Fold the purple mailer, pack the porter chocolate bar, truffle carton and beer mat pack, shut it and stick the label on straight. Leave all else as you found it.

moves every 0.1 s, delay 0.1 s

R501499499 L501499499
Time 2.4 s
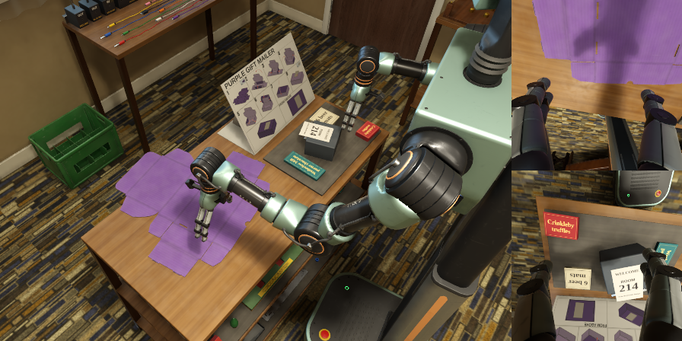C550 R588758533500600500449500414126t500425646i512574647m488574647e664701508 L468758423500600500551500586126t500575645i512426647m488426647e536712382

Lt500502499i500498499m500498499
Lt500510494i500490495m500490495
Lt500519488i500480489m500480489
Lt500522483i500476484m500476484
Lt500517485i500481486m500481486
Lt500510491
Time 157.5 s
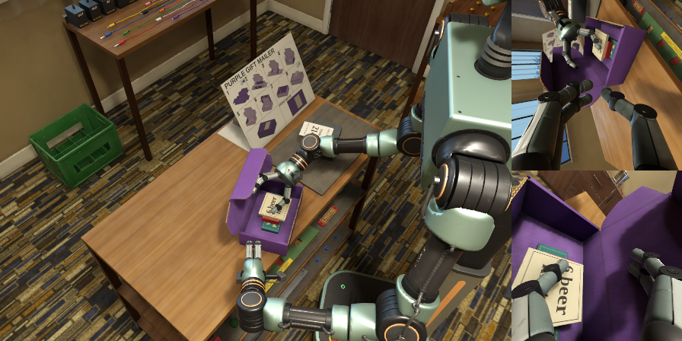C550 R505774449433538436436427523090t500449646i512557647m488555647e615721469 L497758395501543590500590457011t500515645i512486647m488486647e572714330

Rt500477496m500504500
Rt500476496
Rt500475495m500505500 L500499501
Rt500474494m500505499
Rt500474494
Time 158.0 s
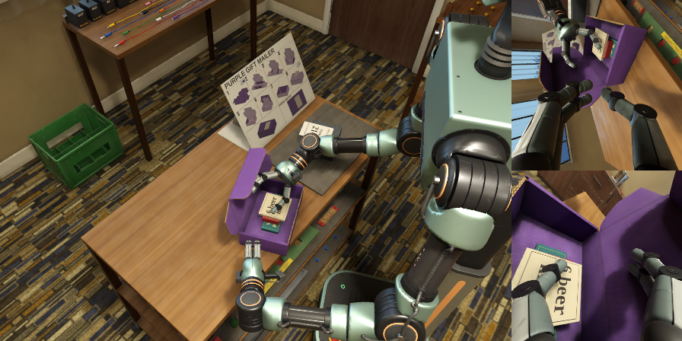C550 R505773449433538436436426523093t500447646i512557647m488556647e615721469 L496758395501543590500590457011t500515645i512486647m488486647e572714331

Rt500473494 L499500501
Rt500472493m500505499 L488502505499500500500
L472505510498500500500
Rt500472492 L463507513497500500500
Rt500471492 L460508514496499500500
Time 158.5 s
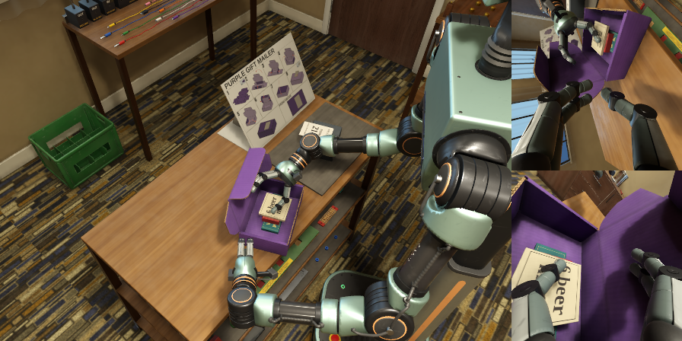C550 R505773449433538436437426523095t500445646i512557647m488557647e615721469 L489760398501545589500590455011t500515645i512486647m488486647e567714335

L462510513495497500500
Rt500471492 L464512513495496500500
Rt500470491 L470512515496497500500
Rm500504499 L477510518497500500500
Rt500470491 L489506525501505500500
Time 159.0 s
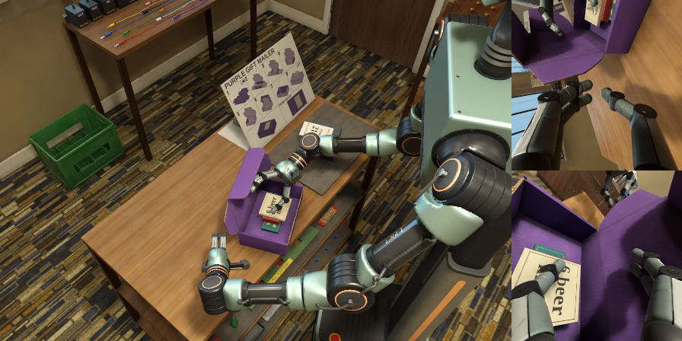C550 R505773449433538436437426524096t500444646i512557647m488557647e615721469 L472766405498550587502587450011t500515645i512486647m488486647e548709348

Rt500470491 L500503530504510501500
Rt500470491 L507500523504508500500
Rt500469491 L508498511503504500500
L514498500503501500500
Rt500469490 L521496495504500500500
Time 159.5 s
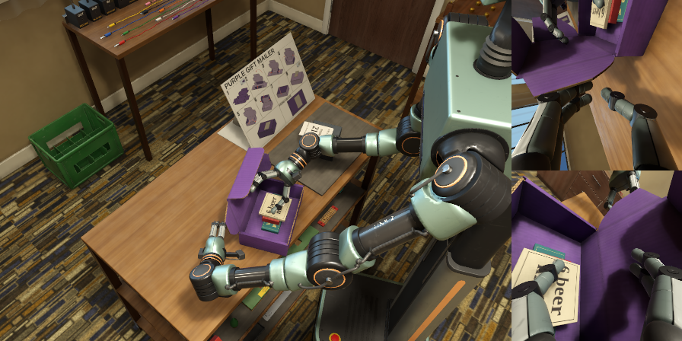C550 R504772449433537436437426524097t500443646i512557647m488557646e615721469 L472766415507545589496589455011t500515645i512486647m488486647e538702358

L527495494505500500500
L528494496507500500500
L528495501510500499500
L527495506511501499500i500499500
Rt500470490m500506500 L524494513511502499500
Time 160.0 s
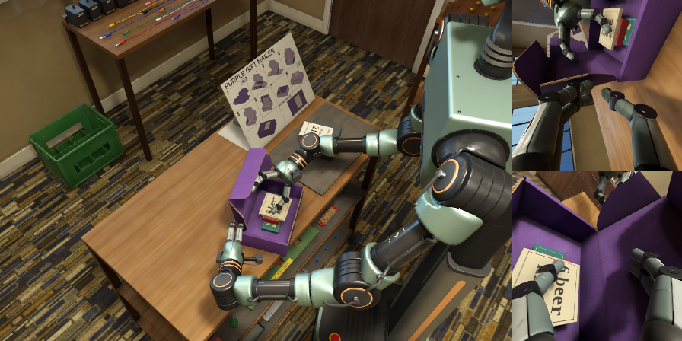C550 R505772449432537436437426524097t500443646i512557647m488556646e615721469 L486764413507534594497594466011t500515645i512488646m488486647e553712351

L520492518511502499500i500497501
L513492523510502499500
Rt500471491 L506493525509502499500i500496501
L497496527508501499500i500496501
L490500526506500500500i500499500
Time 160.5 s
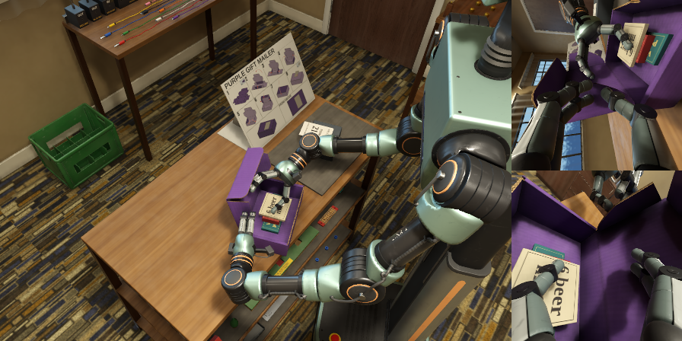C550 R504772449432537436437426524098t500443645i512557647m488559647e615721469 L493760423511517598498598483010t500515645i512485647m488489645e557714355

Rm500502500 L485501524i500501500m500495502
Rm500497500 L482501521500499500500
Rm500496500 L487500514m500495502
Rm500496500 L494500505499499500500m500496502
L508500491
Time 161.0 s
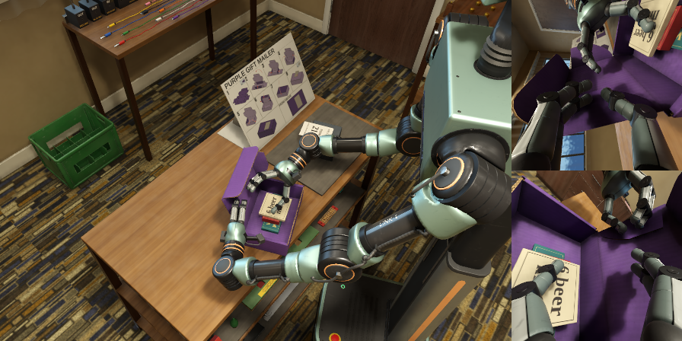C550 R504773449433537436437427524098t500442645i512557647m488558646e615721469 L487760433510514599499599487012t500515645i512486647m488486647e545708364

Rt500472492 L520497478499501500500
L518496465497500500500
Rt500473492 L507496456495499500500m500501499
L499497450492496500500
L498496449491495500500m500502499
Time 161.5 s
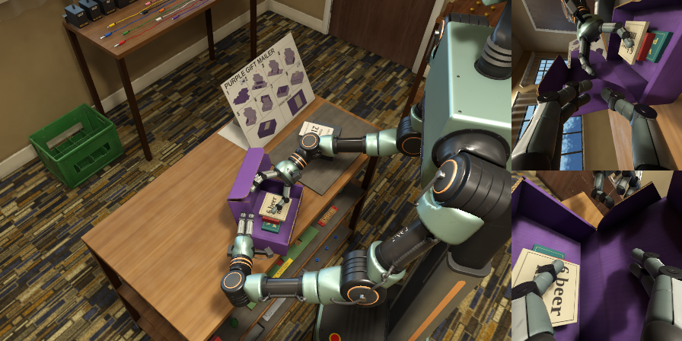C550 R504772449432537436437426524098t500442645i512557647m488557646e615721469 L492759418509519598498598481013t500515645i512486647m488484648e557714353

Rt500474493 L499497463493496501500
L500498484
hold
Rt500474493
Rt500475493 Lm500501500
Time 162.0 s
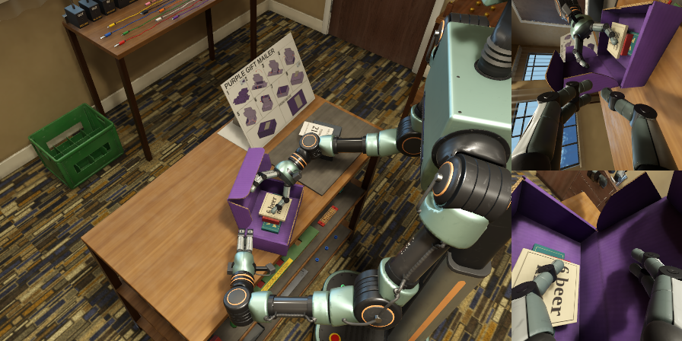C550 R504772449433537436437426524097t500443645i512557647m488557646e615721469 L491759405504527596499596473012t500515645i512486647m488485647e563714342

hold
R510507500t500495500i500494500m500493501 L492497503496504503500
R519497501t500507501i500489500m500488500 L472491513487514510500
R526487501499501497500t500508500i500488500m500488500 L456485523479523516500
R528481501491506488500t500509500i500488500m500489500 L451481528476526518500
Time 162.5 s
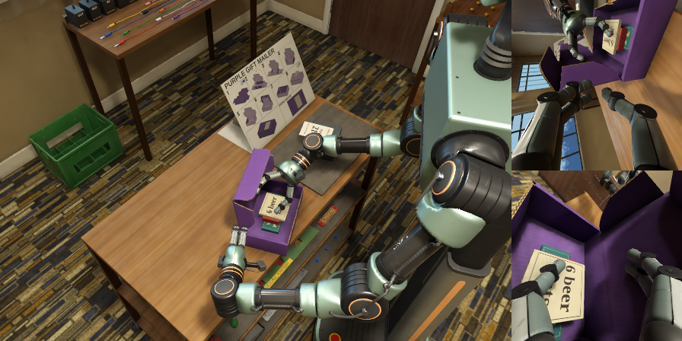C550 R509772449433539437436427523086t500446646i512550647m488549647e618721468 L484757408513539591486592463012t500515645i512486647m488486647e556713345

R529484500484511478500t500507500i500488500m500488500 L459482527477524516500
R532488497479515470500t500506500i500488500m500488500 L473483533482518513500
R532490496476517467500t500507500i500488500m500488500 L488487541487512509500
R531492494480512474500t500508500i500488500m500488500 L502492550493506505500
R528496493489504488500t500511500i500488500m500488500 L509493555497502502500
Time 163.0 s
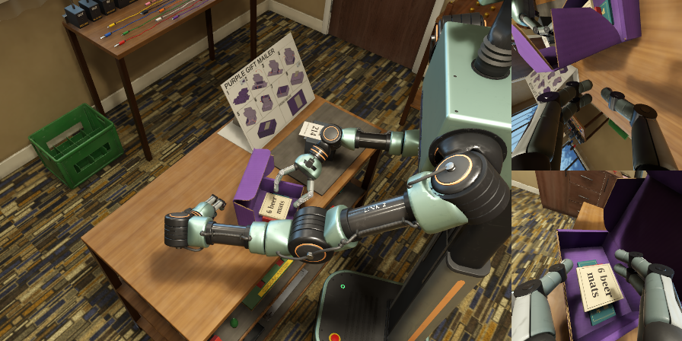C550 R524765448438547437422473556057t500458645i512532647m488532647e633719464 L469750426528568568452571448012t500515645i512486647m488486647e529694368

R524501491502492507500t500512500i500487500m500487500 L513495556
R521504490513483523500t500512500i500487500m500488500 L512494550
R518506489519477532500t500512500i500494500m500494500 L511496533
R516506488520476535500t500512500i500495500m500495500 L508497514501500500500
R516506487521475537500t500509500i500499500m500499500 L506499500
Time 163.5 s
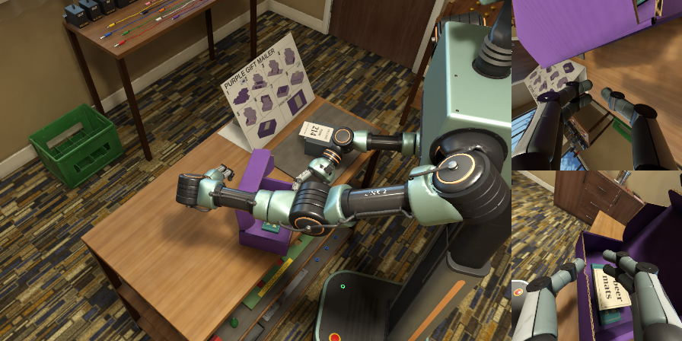C550 R535766443442541430423446533024t500475646i512517647m488516647e642718463 L474748449527569567451570448012t500515645i512486647m488486647e531691383

R517506486522474538500t500507497i500492497m500492497 L506498498502500500500
R515507487522474538500t500505500i500499500m500499500 L506498498
R513510489521476536500t500509497i500493497m500493497 L506498498501500500500
R506520492517481529500t500500501i500502501m500502501 L506498498501500499500
R497534495510489517500t500499501 L506498498
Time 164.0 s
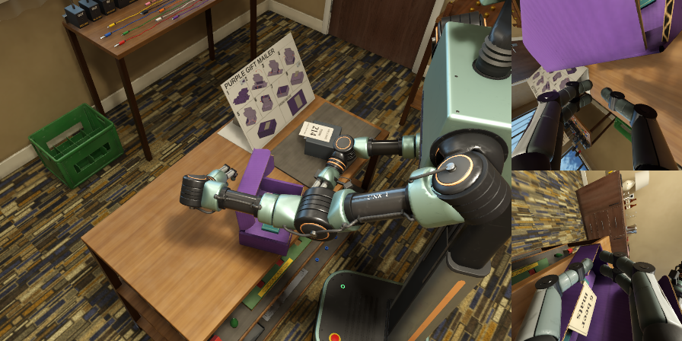C550 R542771437450534420471407478006t500487644i512511645m488510645e641718464 L476748448528568568451571449012t500515645i512486647m488486647e534694382

R487538498505495508500 L506498498501500500500
R481531502 L506498498501500500500
R483517503 L512497496505501500500
R492506502m500501500 L523498492510504500500
L533499489514505502500
